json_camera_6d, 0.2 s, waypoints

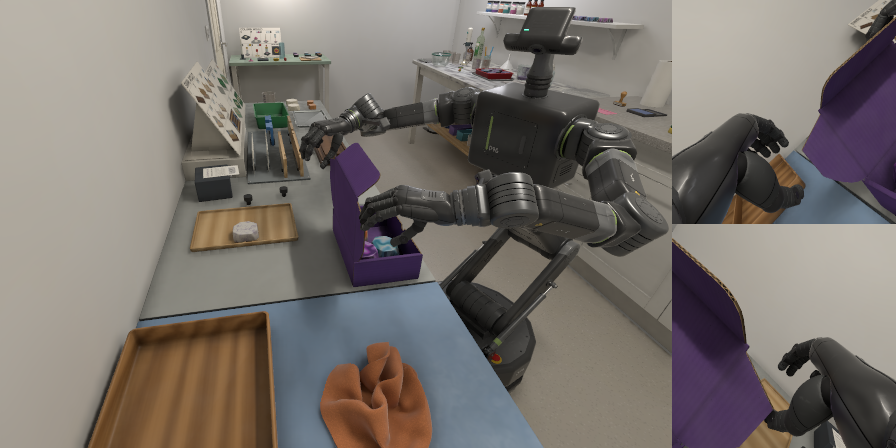R -55 -175 975, -46 88 14, -63 -21 -75, 53, tips 15 13 125, 23 81 126, 7 81 125, -10 40 66, -22 39 60. L 86 10 671, -56 60 57, 79 60 15, 53, tips 15 -13 124, 21 -81 125, 3 -81 125, -13 -81 122, -28 -83 109. Base. Camera 590, 1 -84 -54
{"right": {"position": [-0.055, -0.175, 0.975], "rotation": [0.627, 0.431, -0.649, -0.627, -0.215, -0.749], "gripper": 0.053, "thumb": [0.015, 0.013, 0.125], "index": [0.023, 0.081, 0.126], "middle": [0.007, 0.081, 0.125], "ring": [-0.010, 0.040, 0.066], "little": [-0.022, 0.039, 0.060]}, "left": {"position": [0.086, 0.010, 0.671], "rotation": [0.251, -0.530, 0.810, 0.786, 0.600, 0.148], "gripper": 0.053, "thumb": [0.015, -0.013, 0.124], "index": [0.021, -0.081, 0.125], "middle": [0.003, -0.081, 0.125], "ring": [-0.013, -0.081, 0.122], "little": [-0.028, -0.083, 0.109]}, "base": [0.000, 0.000, 0.000]}

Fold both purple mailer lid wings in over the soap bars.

{"right": {"position": [-0.056, -0.175, 0.976], "rotation": [0.622, 0.428, -0.656, -0.639, -0.207, -0.741], "gripper": 0.053, "thumb": [0.015, 0.014, 0.125], "index": [0.023, 0.081, 0.126], "middle": [0.007, 0.081, 0.125], "ring": [-0.010, 0.040, 0.066], "little": [-0.021, 0.038, 0.058]}, "left": {"position": [0.032, 0.011, 0.685], "rotation": [0.249, -0.524, 0.814, 0.786, 0.600, 0.146], "gripper": 0.053, "thumb": [0.015, -0.014, 0.124], "index": [0.021, -0.081, 0.125], "middle": [0.004, -0.081, 0.125], "ring": [-0.012, -0.082, 0.121], "little": [-0.028, -0.084, 0.109]}, "base": [0.000, 0.000, 0.000]}
